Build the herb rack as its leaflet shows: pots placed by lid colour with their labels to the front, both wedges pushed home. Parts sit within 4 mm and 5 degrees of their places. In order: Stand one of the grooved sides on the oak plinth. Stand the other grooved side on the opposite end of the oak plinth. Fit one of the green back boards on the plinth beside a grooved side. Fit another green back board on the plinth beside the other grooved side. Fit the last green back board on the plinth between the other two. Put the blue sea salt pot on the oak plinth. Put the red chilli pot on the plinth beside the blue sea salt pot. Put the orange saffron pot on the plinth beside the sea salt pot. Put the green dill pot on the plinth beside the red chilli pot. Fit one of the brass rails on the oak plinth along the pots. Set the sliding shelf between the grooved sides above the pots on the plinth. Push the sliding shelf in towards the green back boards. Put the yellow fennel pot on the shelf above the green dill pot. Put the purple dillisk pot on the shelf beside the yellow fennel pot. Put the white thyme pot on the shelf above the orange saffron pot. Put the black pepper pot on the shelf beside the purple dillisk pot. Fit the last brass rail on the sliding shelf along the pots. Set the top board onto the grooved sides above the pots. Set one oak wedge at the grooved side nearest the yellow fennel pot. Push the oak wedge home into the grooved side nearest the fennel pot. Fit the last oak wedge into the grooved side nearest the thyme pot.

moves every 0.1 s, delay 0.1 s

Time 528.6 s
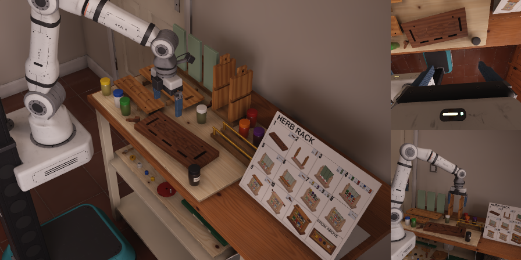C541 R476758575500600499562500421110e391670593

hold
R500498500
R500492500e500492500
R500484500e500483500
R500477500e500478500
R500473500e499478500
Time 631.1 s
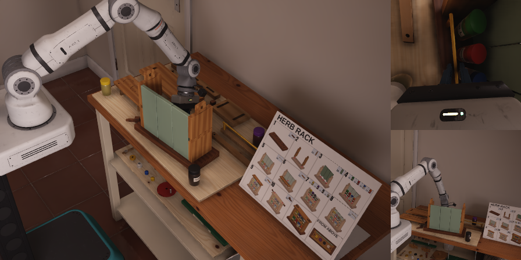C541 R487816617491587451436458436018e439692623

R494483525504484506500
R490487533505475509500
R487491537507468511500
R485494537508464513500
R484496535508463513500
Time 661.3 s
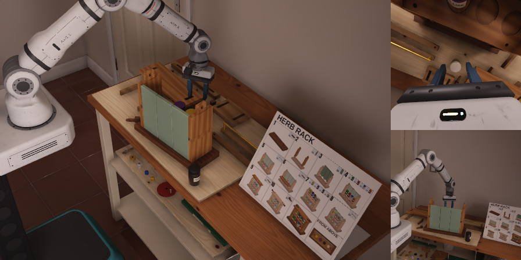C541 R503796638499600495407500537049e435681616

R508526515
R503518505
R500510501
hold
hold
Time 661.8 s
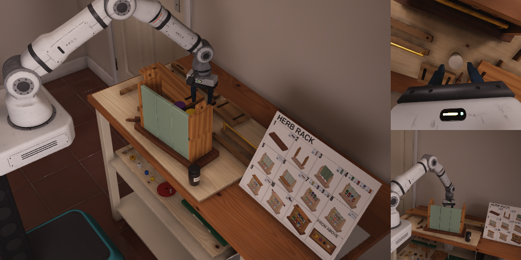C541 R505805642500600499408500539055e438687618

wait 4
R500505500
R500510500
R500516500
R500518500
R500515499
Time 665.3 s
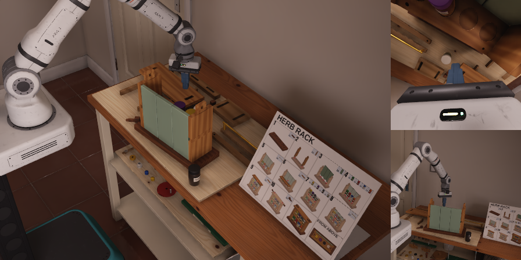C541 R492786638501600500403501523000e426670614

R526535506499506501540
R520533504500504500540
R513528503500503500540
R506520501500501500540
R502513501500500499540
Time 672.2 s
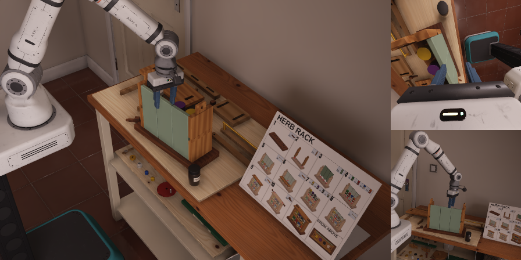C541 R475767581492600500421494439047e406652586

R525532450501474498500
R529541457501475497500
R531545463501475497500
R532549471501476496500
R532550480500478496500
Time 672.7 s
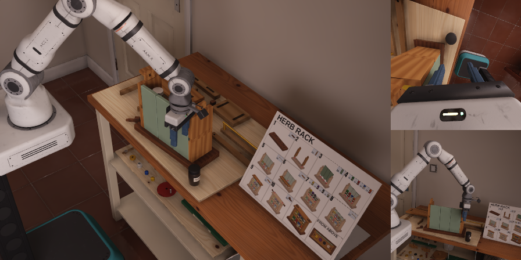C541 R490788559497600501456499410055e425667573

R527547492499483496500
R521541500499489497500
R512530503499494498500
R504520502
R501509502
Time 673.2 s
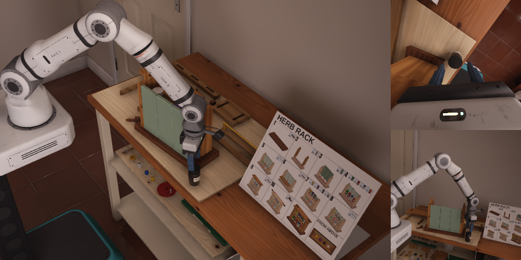C541 R499806557500600499473499404055e437680571

R500503501
hold
hold
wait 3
R500505500
R499511500
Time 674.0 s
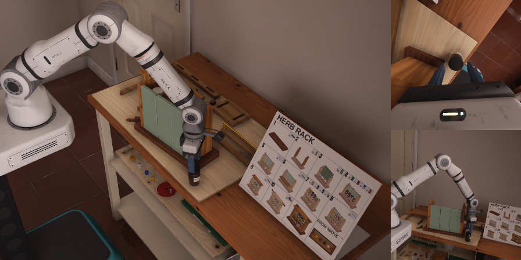C541 R499808557501600499473499404055e437681571

R500516500
R500518500
R500515500
R499511500500500499460
R499506500500500499460
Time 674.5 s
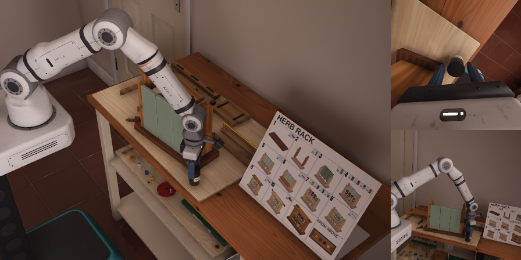C541 R499816557501600499473500404052e440686570

R500502500500500500460
R501499500500500500460
R500499500500500500490
R500499500500500500490
R500498500500500500490
R500490500
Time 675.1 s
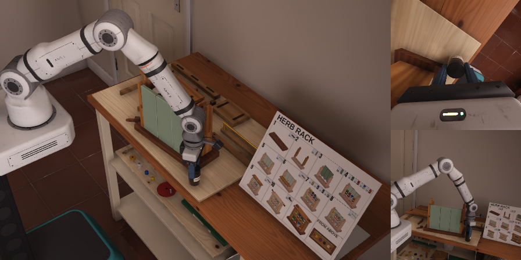C541 R499816557501600499473500404041e441686570

R498479499500498500500
R494462497500493500500
R489448497501488501500
R485440502501484501500
R483439509500480502500
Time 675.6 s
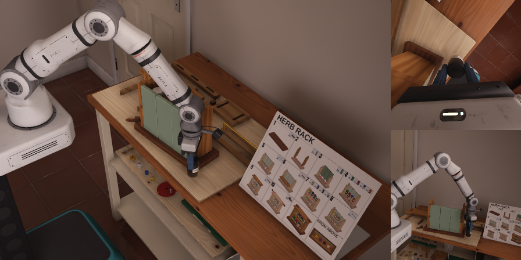C541 R496798557501600500485500401041e430672572

R481440518500477502500
R480442526499476502500
R480444531499475501500
R481447535499474501500
R484454541500472501500
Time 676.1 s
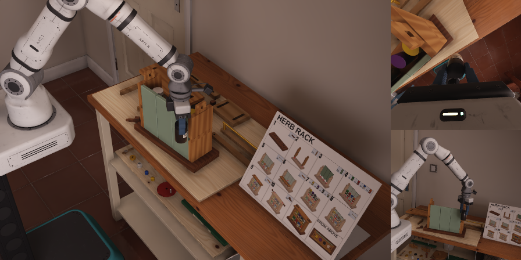C541 R485768568499600498527499404041e410654582

R488461549501471500500
R494475558502471498500
R498489564503471497500
R499504565503471497500
R497516561503471498500
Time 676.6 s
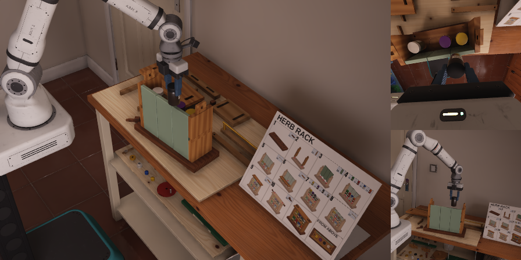C541 R481754597502600501572499431041e400649592

R491532548501471500500
R486545533500473501500
R487549517499479501500
R491543505498486501500
R495531500
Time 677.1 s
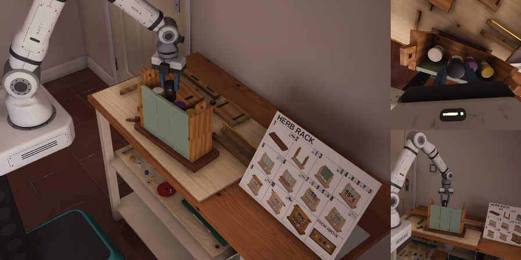C541 R475773616501600501595500470041e409654600

R498520499499498500500
R499510499500499500500
R500503500
hold
R500499500
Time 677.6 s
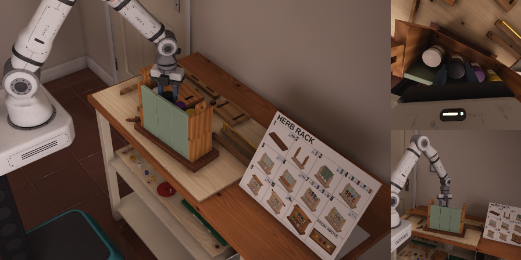C541 R475781615500600500597500474041e412656601

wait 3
R500503499
R500507498
R500509498
R500507499
R500503500
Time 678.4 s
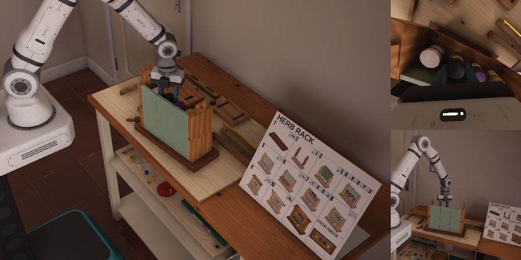C541 R475784615500600500597500474041e414657601

R500501500500500500510
R500501500500500500508
hold
hold
hold
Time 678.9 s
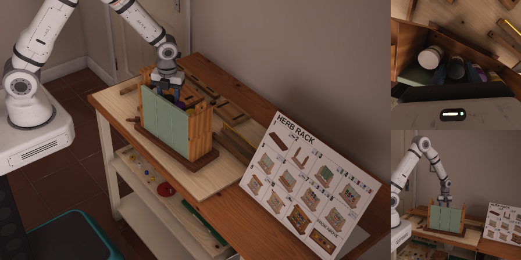C541 R475785615500600501597500474049e414658601

hold
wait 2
R500490500
R501480500500501500500
R504474500499504500500
R510477499499509500500
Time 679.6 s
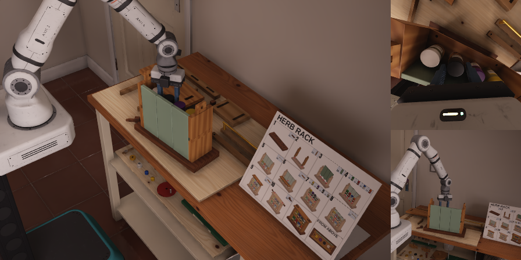C541 R475779615500600500596500473049e410655600

R524488497497519500500
R537501495495529501500
R546511495494535500500
R549516495493538498477
R548518494492539497500
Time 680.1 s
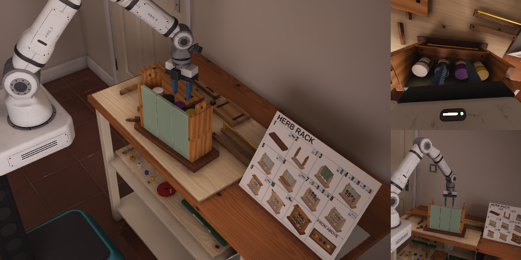C541 R492777613499600493574496433049e423664602

R547519493492539496500
R547520493491538495500
R546520492491538494500
R543521492491538492500
R542521492491538491500
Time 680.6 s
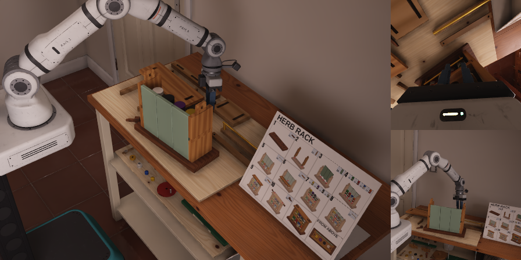C541 R517787610497598478512479403026e442687606

R540521492491538490500
R538521492491537489500
R534522491492536488500
R530523492493534487500
R524525493494528488500
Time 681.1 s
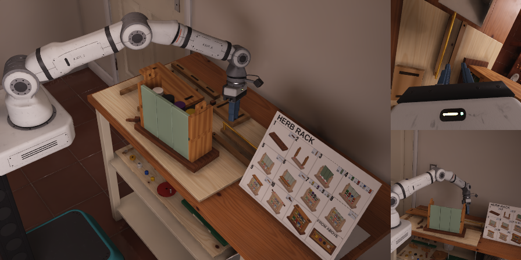C541 R537799605496594466445469423026e454717608

R518526495496520490500
R510522497498511494500
R504516499499504497500
R501509500
hold
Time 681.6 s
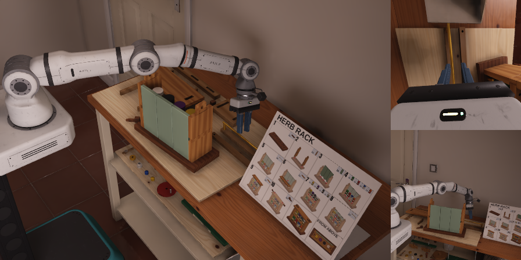C541 R543810604498592462423474441026e456734608

hold
hold
hold
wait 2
R499504500
R499510500
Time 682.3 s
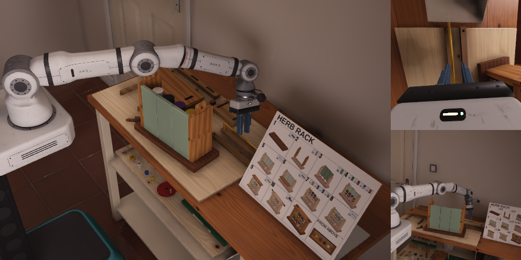C541 R543811604498592462424474441026e456734608

R500515500
R501517500
R500515500
R499510500500500500474
R500504500
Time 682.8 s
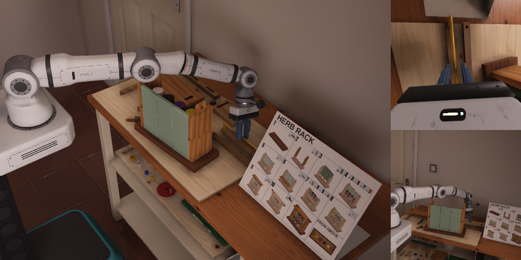C541 R543818604498592462424474441024e456741608

hold
hold
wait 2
R500499500
R500492500
R499483500
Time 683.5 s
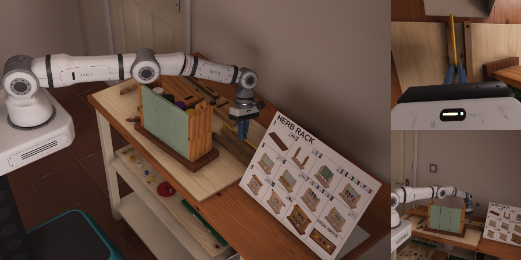C541 R543818604498592462424474441007e456741608

R494473503
R489467507
R481465512
R473467514500499501500
R466468515500497501500
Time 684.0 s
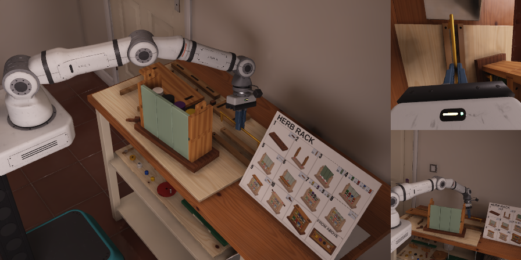C541 R538804607498592462424474441007e453715610

R462469516500497500500
R457470516500496500500
R452470516500495501500
R447470514500494501500
R445471512500494501500
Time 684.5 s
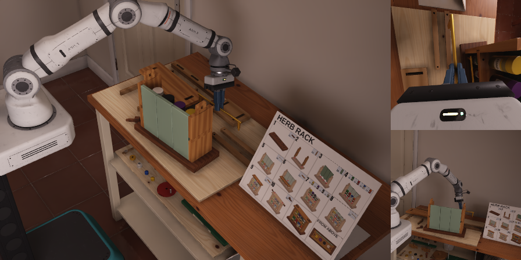C541 R515788615501592461429474435007e437683614

R445476508501496501500
R448483503501497501500
R458495496500500501500
R470505491499503500500
R485513493
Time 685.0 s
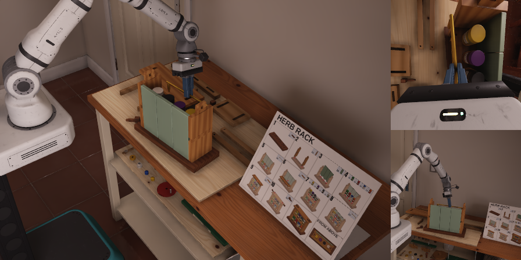C541 R489780617503593462432474431007e422666613

R495514498500501501500
R499509500
hold
hold
hold
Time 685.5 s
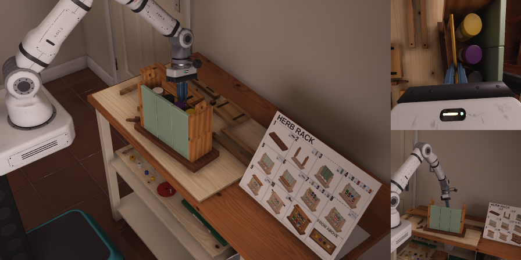C541 R487785615502592462431474432007e423667613

hold
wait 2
R500502500
R501505500
R501506500
R500506500
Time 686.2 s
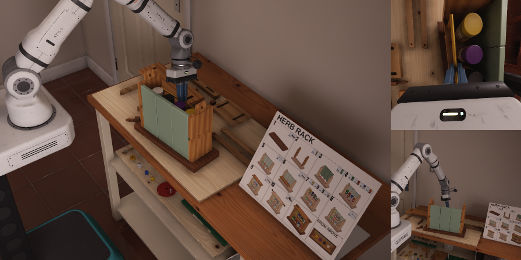C541 R487786616502592462431473432007e424668614

R500508500
R500510500
hold
R500501500
hold
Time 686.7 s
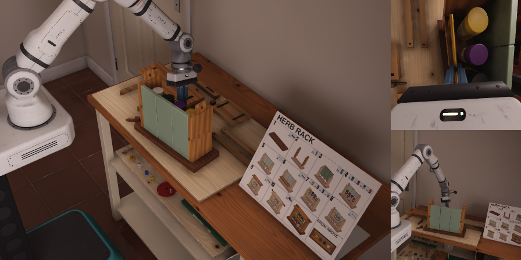C541 R487789616502592462431474432007e425670614

hold
R500501500500500499511
hold
R500501500500500500500
hold
hold
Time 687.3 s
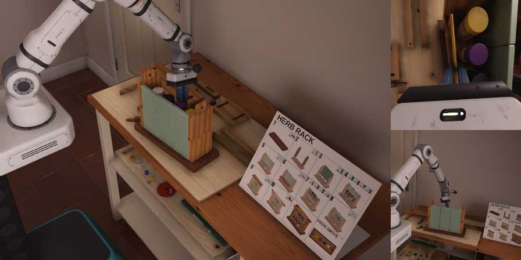C541 R487790616502592462431474432018e425670614

hold
R500499500
R500492504
R500484509
R499482519501500501500
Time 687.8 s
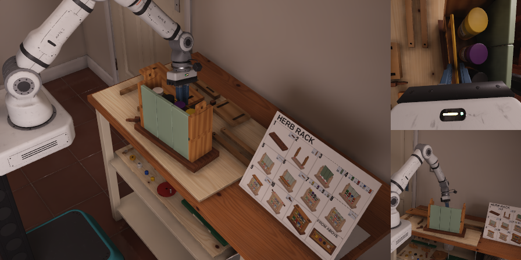C541 R487786617502592462431474432018e424669615

R500486530502501501500
R500495544503502502500
R499503556505503503500
R496510563506503502500
R494515565507503501500
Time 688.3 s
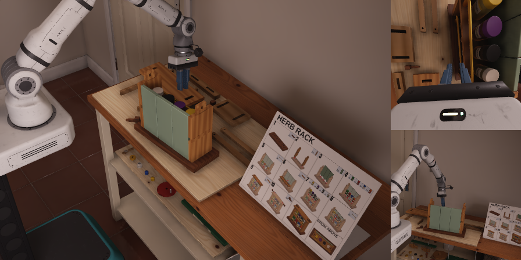C541 R487785642498595468430476433018e424673625

R489520565508504501500
R486522564509504500540
R483525562510504499540
R481526561511504498540
R480529559512504497540
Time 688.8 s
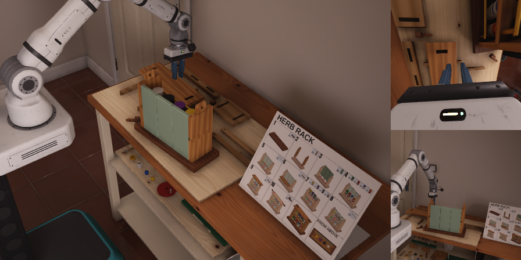C541 R479797675496599484425487435031e423683639

R482531555512504496540
R485532544510504497540
R489531532507503498540
R495526517504502498540
R498518506502500499540
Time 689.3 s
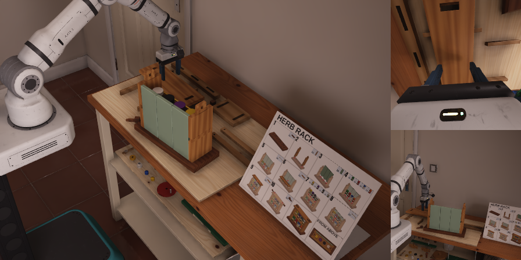C541 R472813696501600498421499439076e422692650

R500509500501500500534
R500503499501500500500
hold
hold
hold
